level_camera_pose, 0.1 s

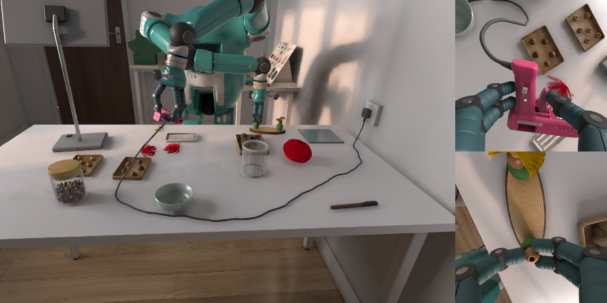R 143 404 1153, 0 100 -1, -13 -1 -99, 8, tips 0 -15 129, 12 9 130, -12 11 131. L -185 275 830, -24 96 -11, -82 -14 55, 37, tips 0 27 146, 12 -27 147, -12 -27 147. Base. Camera 452, 1 43 90, 100 -3 0
R536601538500600499487499401008t500500500i500500500m500500500 L454569458476596489418486555037t500500500i500500500m500500500 B500500500

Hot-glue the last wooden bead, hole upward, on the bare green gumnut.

R536602538500600499487499401000t500503499i500497498m500496499 L454569458476596489418486555022t500491498i500506499m500508498
